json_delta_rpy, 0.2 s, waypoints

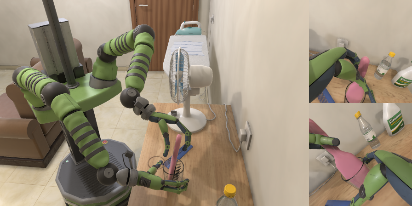R 865 61 944, -8 91 -41, 100 8 0, 118, tips 15 -27 141, 23 109 144, 6 109 144. L 881 60 1079, 69 -25 -68, -42 -90 -10, 56, tips 15 -5 146, 23 -76 143, 6 -76 144. Camera 1325 -322 1676, -68 47 -56, 60 80 -6

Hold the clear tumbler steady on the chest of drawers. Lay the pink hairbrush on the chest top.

{"right": {"position": {"x": 0.2, "y": -0.5, "z": -0.1}, "grip": 0.96, "thumb": {"thumb_x": -0.1, "thumb_y": 3.0, "thumb_z": 1.6}, "index": {"index_x": 0.0, "index_y": -5.0, "index_z": 0.0}, "middle": {"middle_x": 0.0, "middle_y": -5.0, "middle_z": 0.0}}, "left": {"position": {"x": -0.3, "y": 0.0, "z": -0.1}, "grip": 0.38, "thumb": {"thumb_x": 0.0, "thumb_y": -5.0, "thumb_z": 0.0}, "index": {"index_x": 0.0, "index_y": 3.3, "index_z": 0.0}, "middle": {"middle_x": 0.0, "middle_y": 5.0, "middle_z": 0.0}}}
